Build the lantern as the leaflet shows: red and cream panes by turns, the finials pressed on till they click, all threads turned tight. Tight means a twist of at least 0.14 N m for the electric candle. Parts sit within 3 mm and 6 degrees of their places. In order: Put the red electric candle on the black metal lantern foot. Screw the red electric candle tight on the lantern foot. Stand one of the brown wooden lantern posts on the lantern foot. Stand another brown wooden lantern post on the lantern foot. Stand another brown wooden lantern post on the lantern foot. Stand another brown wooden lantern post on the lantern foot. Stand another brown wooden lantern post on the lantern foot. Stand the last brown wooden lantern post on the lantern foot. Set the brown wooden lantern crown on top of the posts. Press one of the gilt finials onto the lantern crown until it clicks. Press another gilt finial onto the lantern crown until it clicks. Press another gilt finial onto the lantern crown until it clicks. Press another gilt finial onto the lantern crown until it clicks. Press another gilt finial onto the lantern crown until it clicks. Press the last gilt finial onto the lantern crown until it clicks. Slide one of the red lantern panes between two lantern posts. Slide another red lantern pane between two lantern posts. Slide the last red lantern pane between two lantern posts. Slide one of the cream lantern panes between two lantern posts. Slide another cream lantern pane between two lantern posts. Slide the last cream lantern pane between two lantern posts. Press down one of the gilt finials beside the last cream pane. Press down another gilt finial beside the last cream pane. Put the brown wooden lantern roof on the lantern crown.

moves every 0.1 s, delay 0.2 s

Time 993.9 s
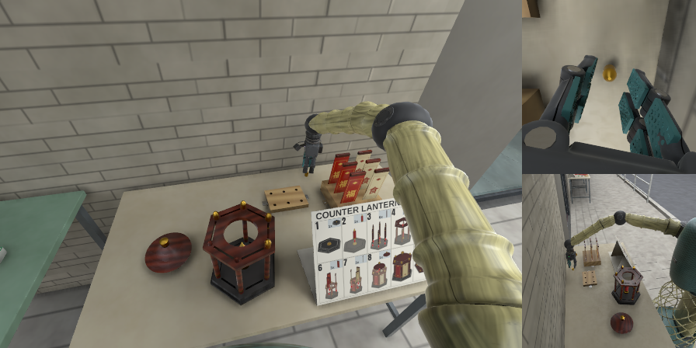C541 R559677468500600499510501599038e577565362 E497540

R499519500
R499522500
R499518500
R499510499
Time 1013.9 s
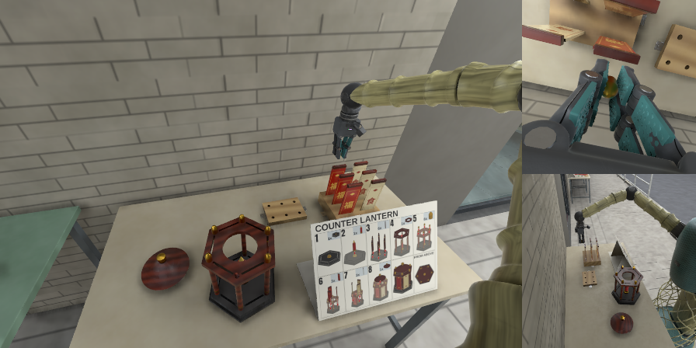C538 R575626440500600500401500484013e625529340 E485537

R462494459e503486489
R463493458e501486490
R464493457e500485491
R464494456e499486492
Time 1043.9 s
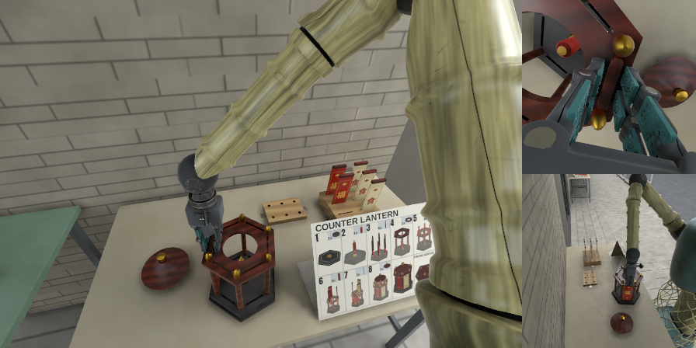C538 R466635347500600498400500503026e551492341 E485537

hold
R500483500e511496496
R500466500500498500500e522491491
R504458502500493500500e530492491
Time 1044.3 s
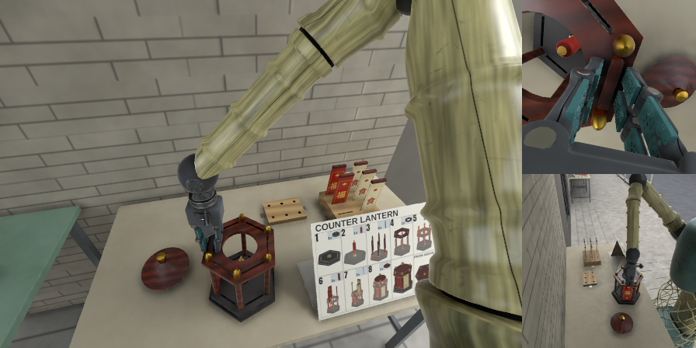C538 R466634347500600498400500503026e553491341 E485537

R510458506500488500508e537496493
R518465513500485500500e543502495
R527475519500485500500e546508498
R535486524500485500500e548514501
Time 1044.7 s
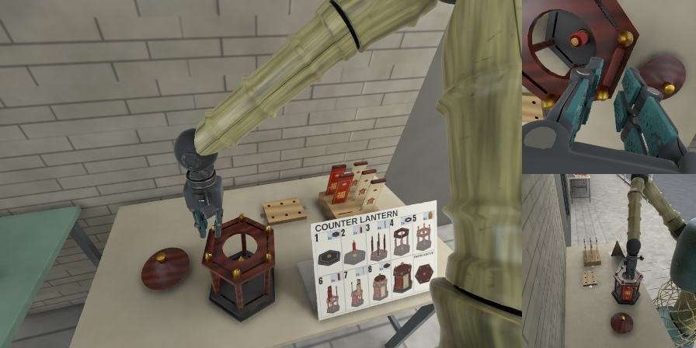C538 R471615350500600499401500487034e569489337 E485537

R540495528500484500500e548518503
R543501530500483499500e547521502
R544502531500482499500e547523500
R544502530501482500500e545523497
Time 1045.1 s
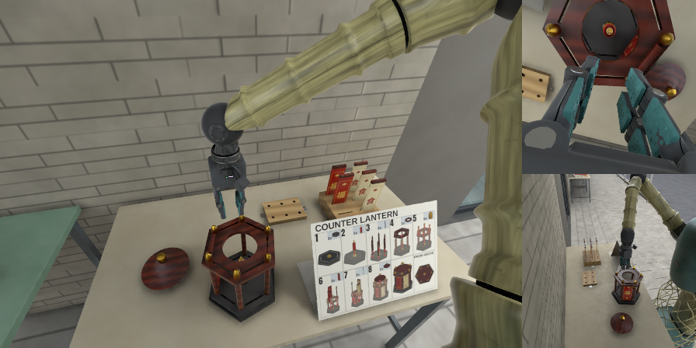C538 R485611360500600498406499466034e591497337 E485537

R544501531501482500500e544523496
R544501531501482499500e541524495
R544502531501483499500e538523493
R544502531501483499500e536523492
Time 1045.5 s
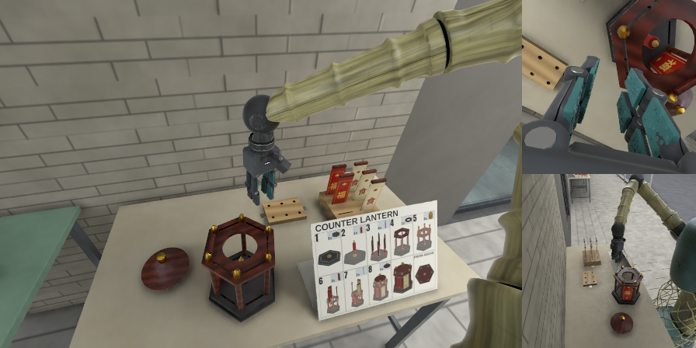C538 R505612373499600498419498442034e611508336 E485537

R544501530501482499500e533523492
R545501531500482499500e531522491
R544502531500482499500e528521491
R544502531501482499500e525521491
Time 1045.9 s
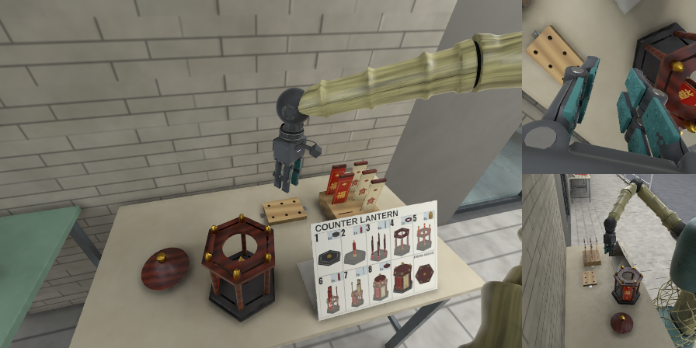C538 R525613386500600498438498422034e627519332 E485537

R544501531501483499500e523519491
R544501530501483499500e520518492
R544501531501482500500e517517493
R544501531501482500500e515517494
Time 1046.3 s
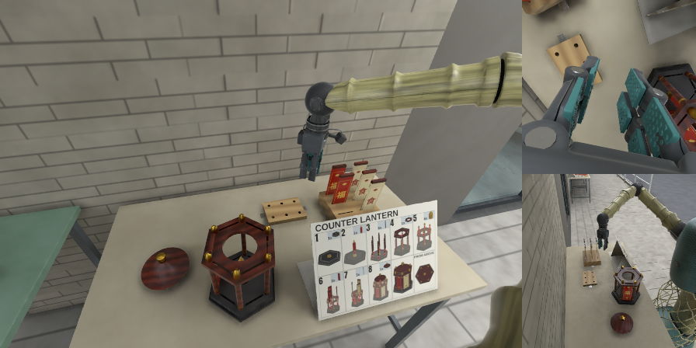C538 R547613401500600498464498407034e637528327 E485537

R543501531501482499500e512514495
R543501530501483499500e510513496
R541502529501483499500e508513498
R538507527501484499500e506514501
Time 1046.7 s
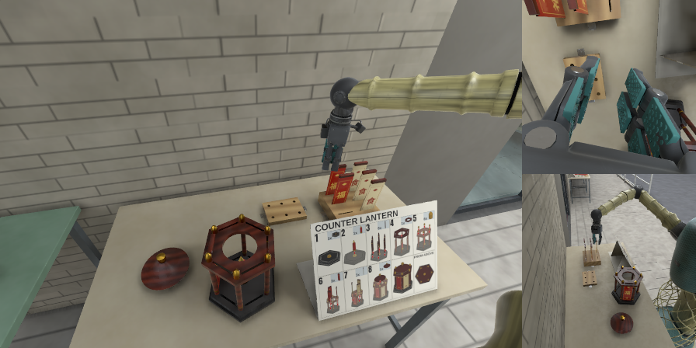C538 R567614414499600498490498401034e643535325 E485537

R533515524501485499500
R525526518501486499500
R516532512501487499500
R508530506501491499500
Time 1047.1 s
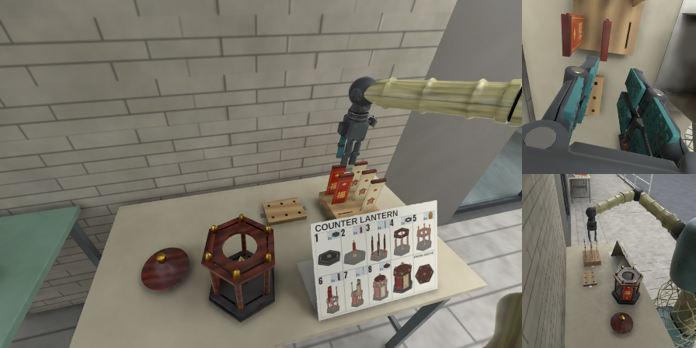C538 R581619424500600498511498401034e645541326 E485537

R501524502501496500500
R499513500
R499504499
hold
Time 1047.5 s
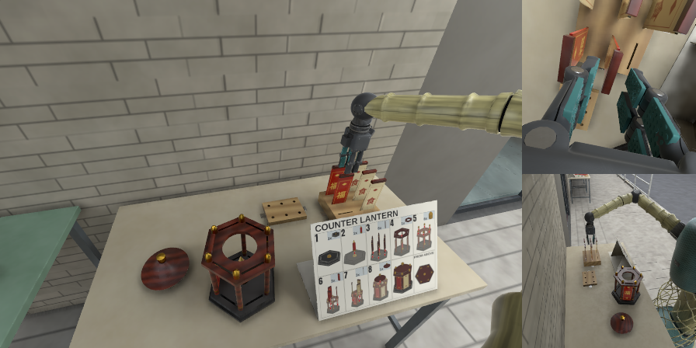C538 R584632426500600498522499403034e645544327 E485537

hold
R500506500
R501512500e501507502
R501513499
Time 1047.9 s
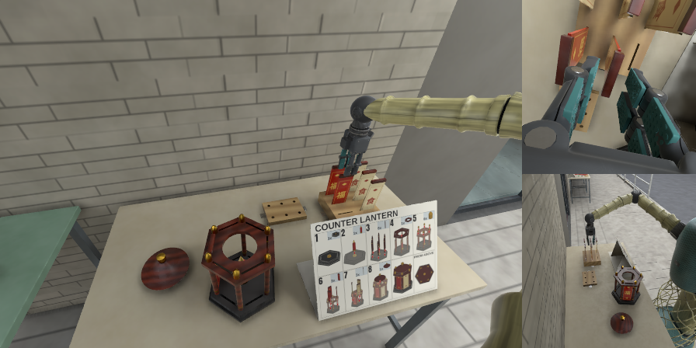C538 R584633426500600499522499403034e645544328 E485537

R500511499500501500500
R499506499
hold
hold
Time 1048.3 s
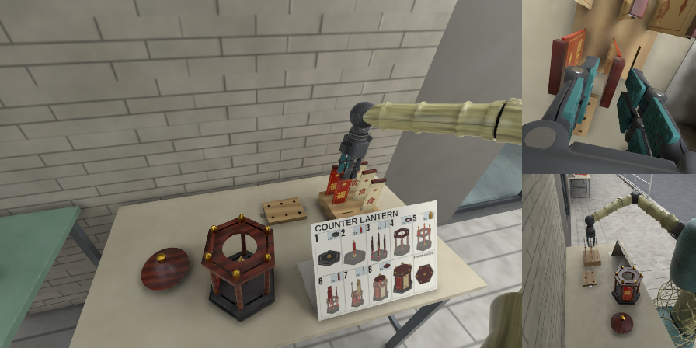C538 R585638426500600499521499402034e645546328 E485537

R500499500500500500466
hold
hold
R499499499
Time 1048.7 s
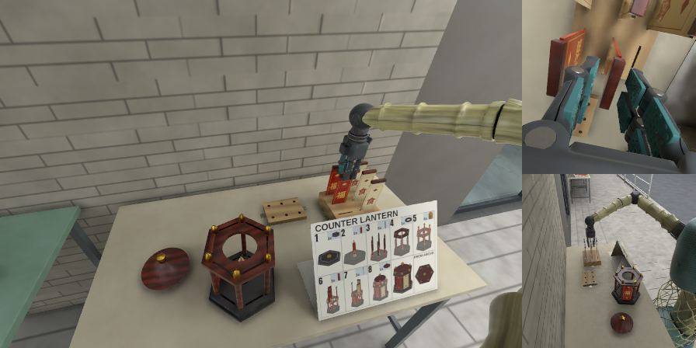C538 R585638426500600499521499402029e645546329 E485537

hold
hold
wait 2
R499489499
R499479499
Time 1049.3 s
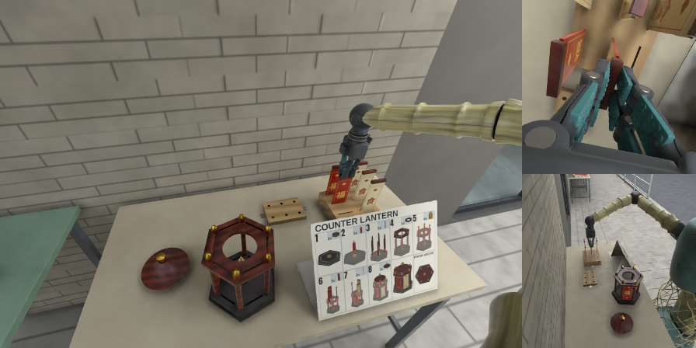C538 R585638426500600499521499402011e645546328 E485537

R499474499
R499473500
R499469500e501494496
R498464499
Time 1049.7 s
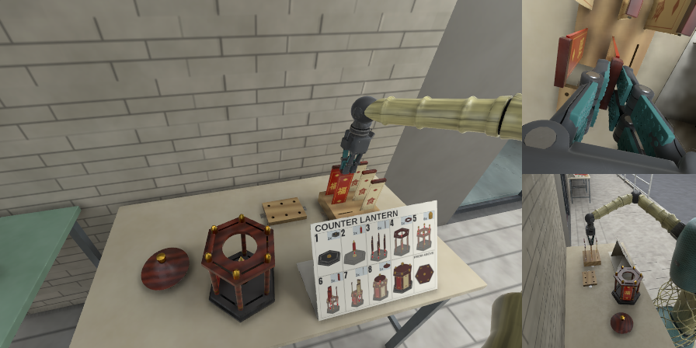C538 R585629426500600499521499402011e645543327 E485537

R495461493500499500500
R488459486
R480465478499498500500
R473473472499497500500e503493492
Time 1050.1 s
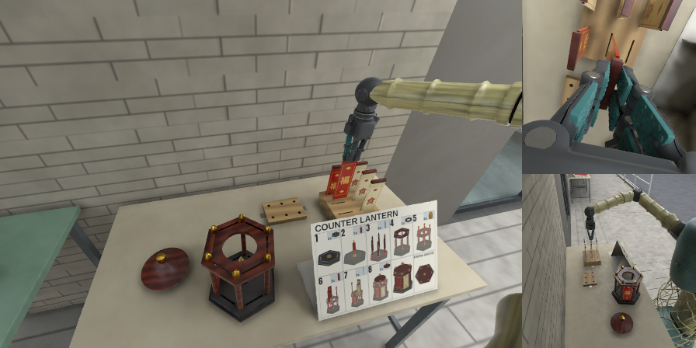C538 R582611423500600499522499403011e646538323 E485537

R469477466499497501500e504495492
R467477463499497501500e503492492
R467476462499497501500e501490493
R465477462499497501500e499490494
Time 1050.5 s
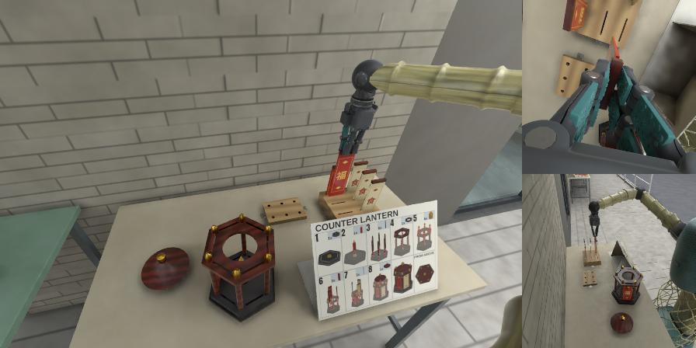C538 R569600409499600499527499404011e648535319 E485537

R465477462499497501500e497488495
R466477463498497501500e496487497
R466477463498497501500
R466477463499497501500
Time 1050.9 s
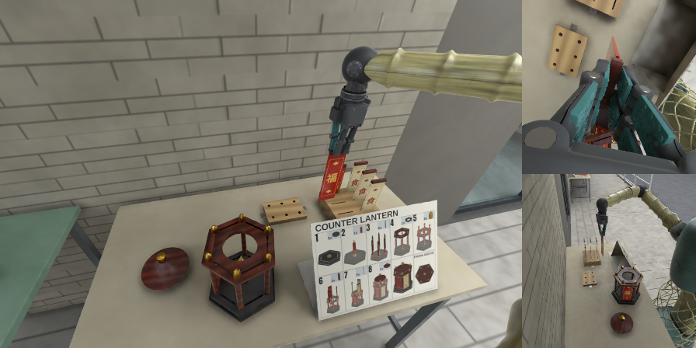C538 R555590393498600498531499405011e647529316 E485537

R465476462499497502500
R465477462499497502500e491484499
R466477463499497501500e489483500
R466478463499497501500e487481500
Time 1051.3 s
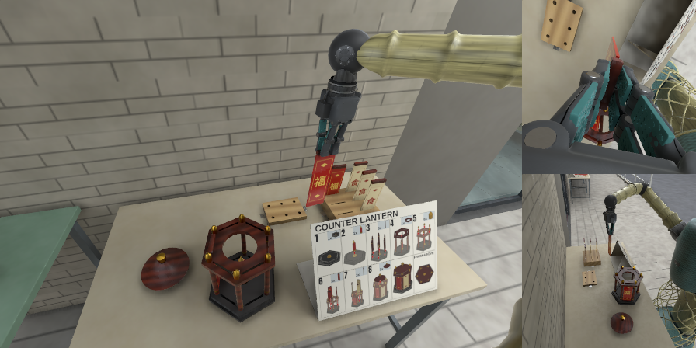C538 R540579377497600498535499406011e644522315 E485537

R465477463499496501500
R465476462499496501500
R465477462499497502500
R466477463499497502500
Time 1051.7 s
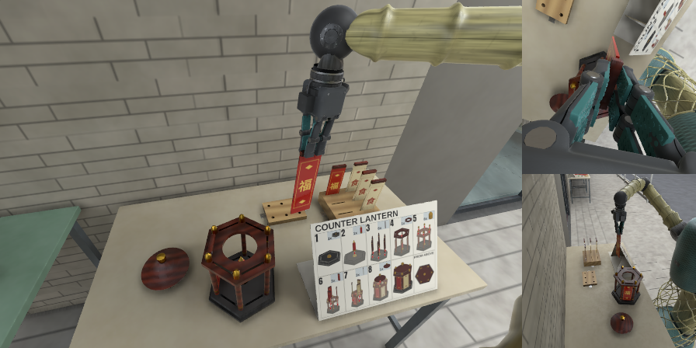C538 R525569361496600497540498409011e637512315 E485537

R467479464499497501500e481479499
R468482465499497501500e481481500
R468491466499497502500
R469502467499497502500
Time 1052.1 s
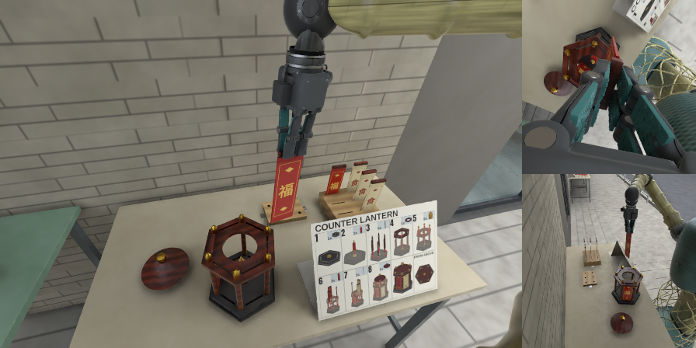C538 R511560345495600496544499410011e629501314 E485537

R474517472
R479529478499498501500
R487539487e489503515
R494543494e494508517
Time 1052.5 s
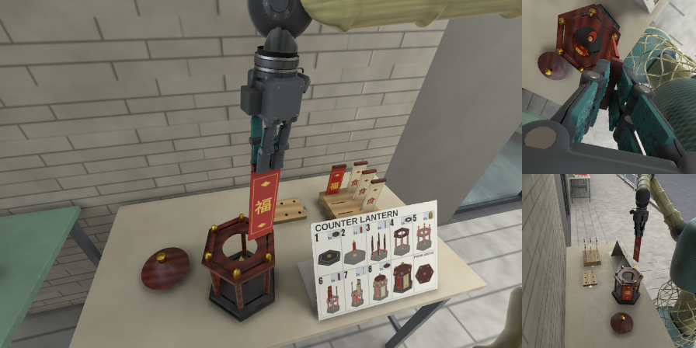C538 R500566333494600496548499412011e621495315 E485537

R498537499499500501500
R499527500
R499514499
hold
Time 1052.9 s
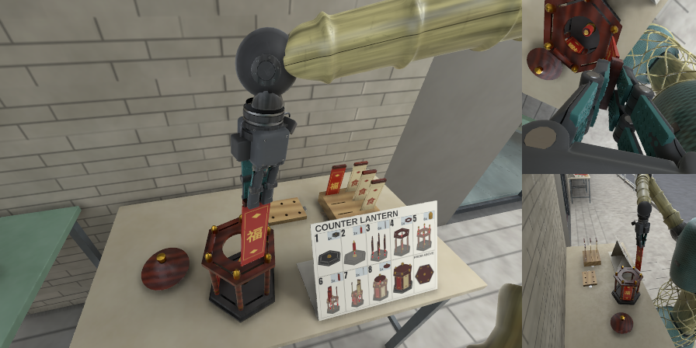C538 R498581331494600495548498412011e618498321 E485537

hold
hold
R499503500
R499506500
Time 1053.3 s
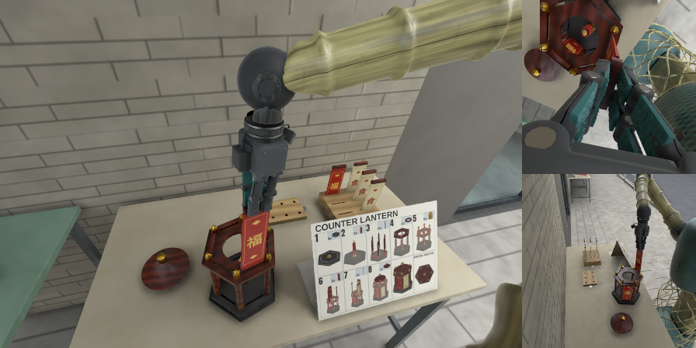C538 R498583331493600495548499412011e618499321 E485537

R499506500
R500505501
R502504501
R503502502
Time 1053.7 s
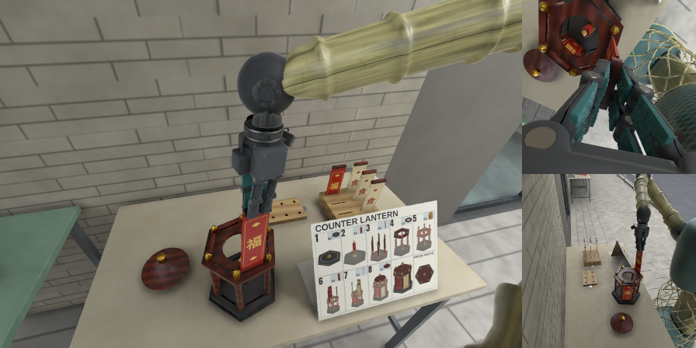C538 R498585331493600495548499412011e617499322 E485537

R502501501
R500502500
R499504499
R498506499
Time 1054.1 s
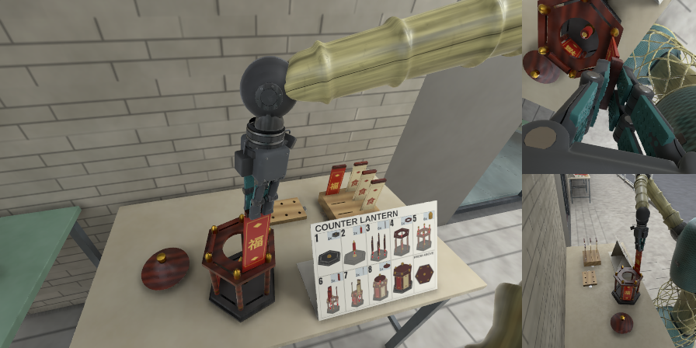C538 R499586332493600495548499412011e618500322 E485537

hold
hold
hold
R494511496502500497500
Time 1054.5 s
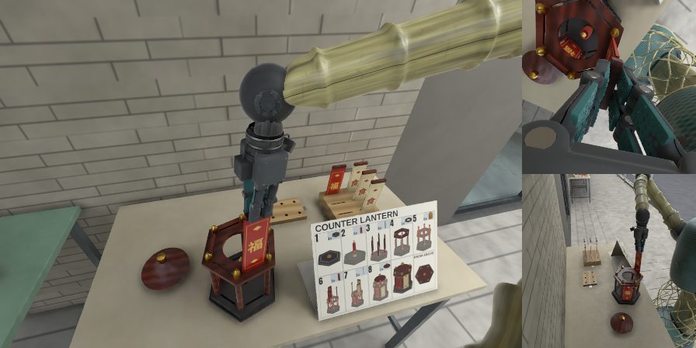C538 R498588332493600495548498412011e617500323 E485537

R488523493504500494500e467486510
R488531493504499494500e466489514
R492535496502500497500e473497515
R499543498501500499500e478504518
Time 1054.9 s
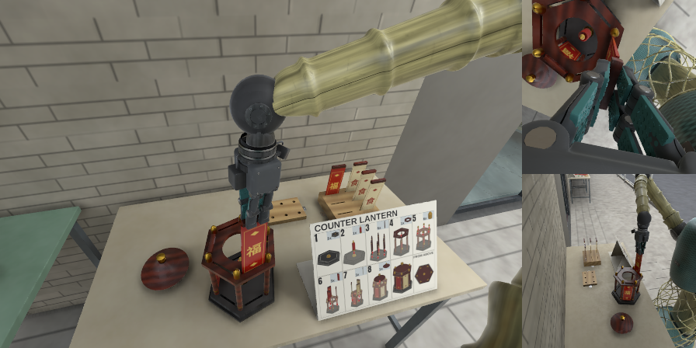C538 R495597330500600499548499413011e607495327 E485537

R501549500e480510521
R500550500e480512522
R499547499e479513522
R499537499
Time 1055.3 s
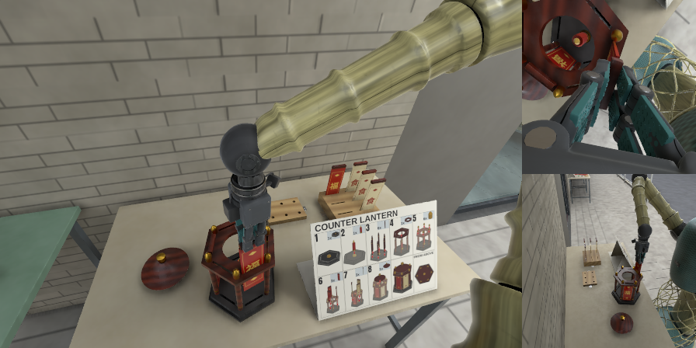C538 R494615329501600500548499413011e596499336 E485537

R501526500
R501513500
hold
hold
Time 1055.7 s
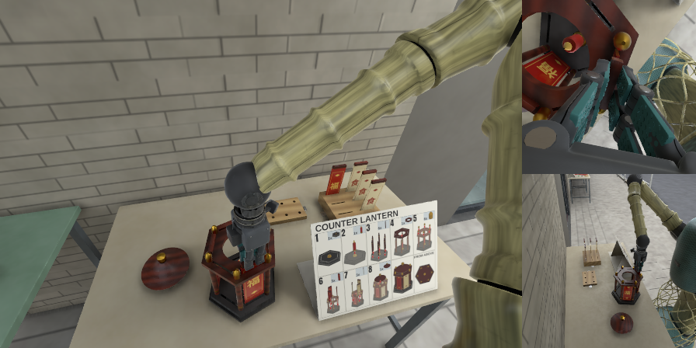C538 R494630329501600500548499413011e590502342 E485537

hold
R500501500
R499501499
R499502499
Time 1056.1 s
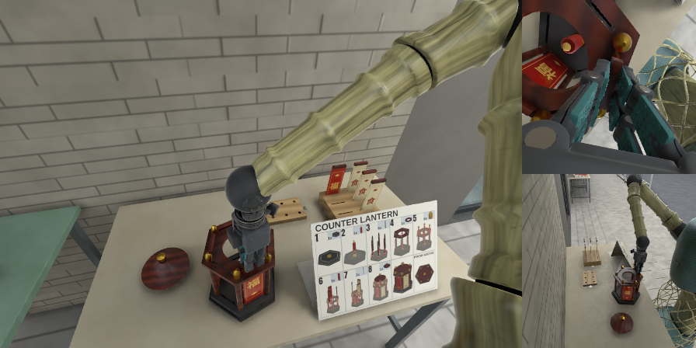C538 R494630329501600500548499412011e590502342 E485537

R500504499
R500505500
R500504500
hold
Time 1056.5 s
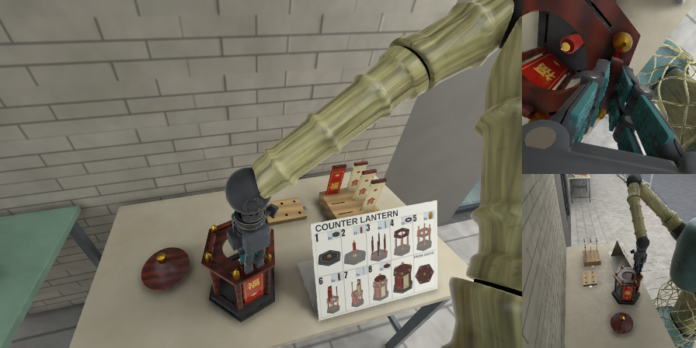C538 R494632329501600500548499413011e589502343 E485537

hold
hold
R499505500
R499509500500500500514
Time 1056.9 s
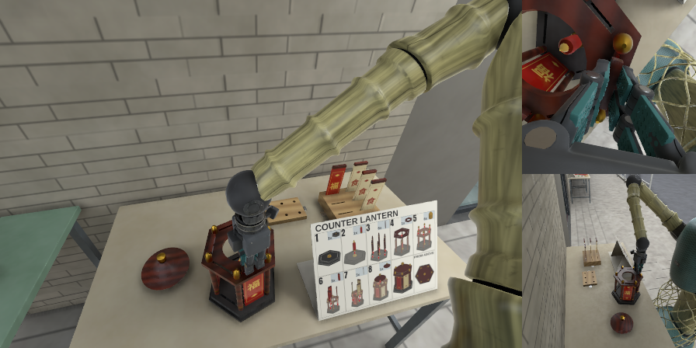C538 R494633329501600500548499412011e589502343 E485537

R499506500
hold
R500500499
hold
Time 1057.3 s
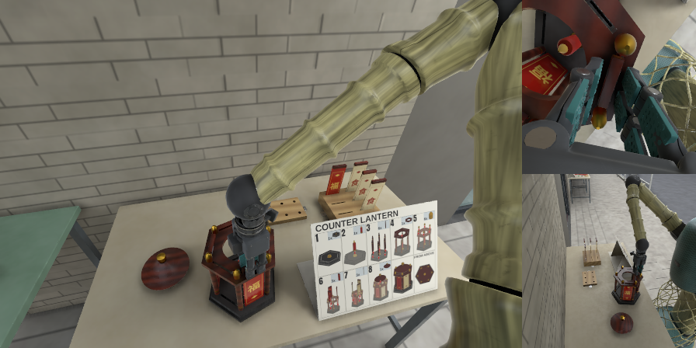C538 R494635329501600500548499412026e587503344 E485537

hold
R500500500
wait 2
R500484500e512497493
R500467501e521492485
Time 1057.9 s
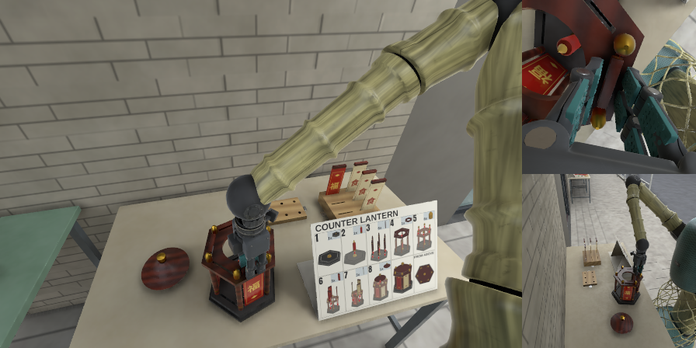C538 R494635329501600500548499412026e587503344 E485537

R503458503e527489480
R507458507500501500508e530491479
R513464518500502500500e535499480
R519473527499502500500
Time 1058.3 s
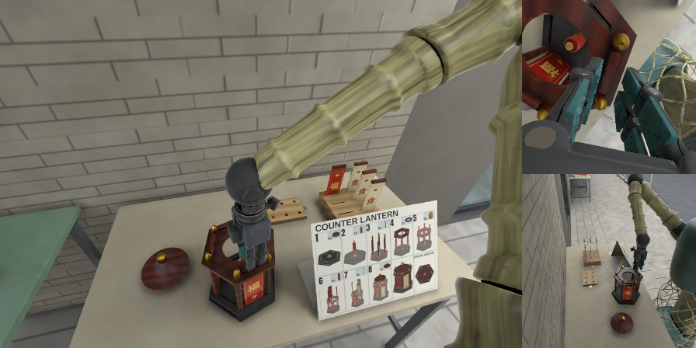C538 R495621330501600500548500412026e598499336 E485537

R525485534499502500500
R529495539500503499500
R532500542500503499500e532520493
R532501544501503499500e532522494
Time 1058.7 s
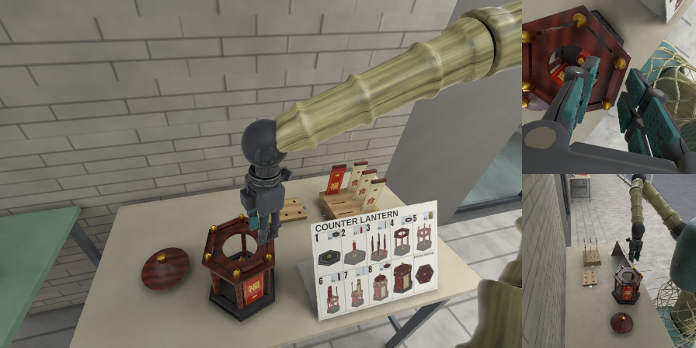C538 R505611343500600499545499411034e614504330 E485537

R533502544501503499500
R533502543501503499500
R532501543501503499500
R532501543501504500500e519517495
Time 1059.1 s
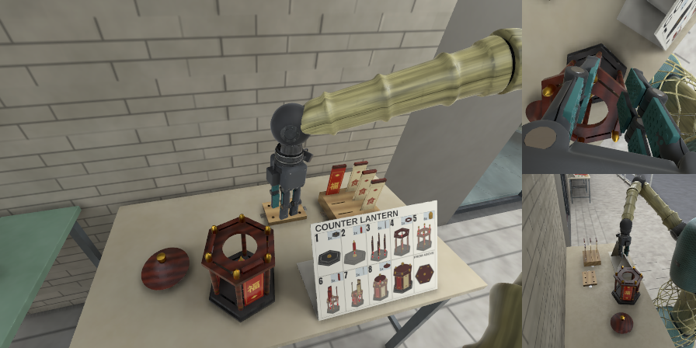C538 R519612361500600499541498409034e627513327 E485537

R533501543501504500500e517518496
R533502544501503499500e513515498
R533502543500503499500e509512499
R532501543501503499500e507511500
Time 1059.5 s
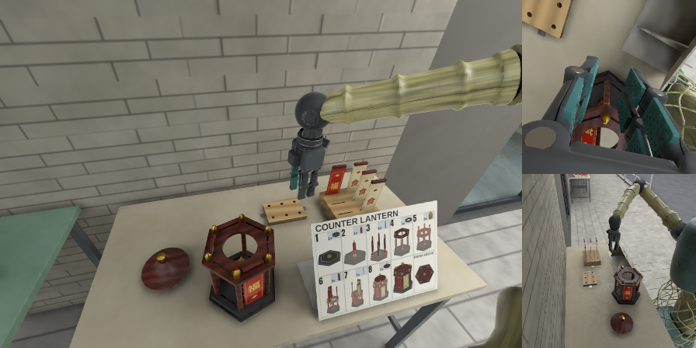C538 R534612380500600499536499407034e635521325 E485537

R532501543501503499500e506510501
R533502543501503499500e503509503
R533502544501503499500e501508504
R532501543501503499500e499507506
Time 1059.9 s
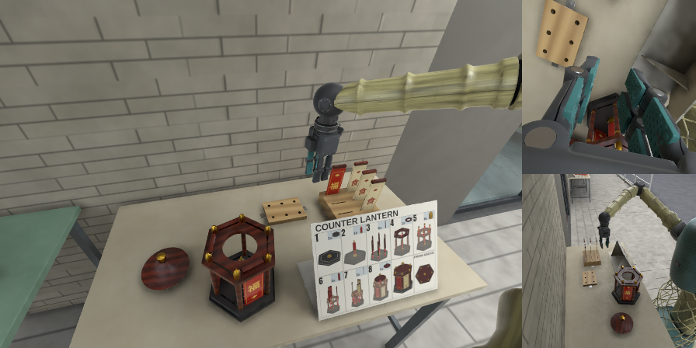C538 R549613399500600498532498405034e638526325 E485537

R532501543501503499500e497506507
R531501542501503500500e495506509
R531501542501503500500e494506510
R530502542501503499500e492506512
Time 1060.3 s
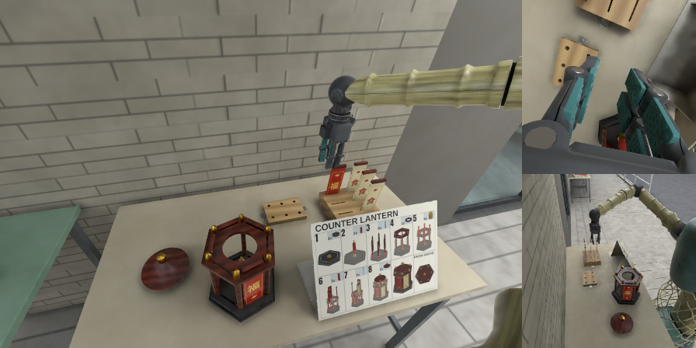C538 R565614420500600498527498404034e637529328 E485537

R528508538501503499500
R524516533501503499500
R518526525
R512533517
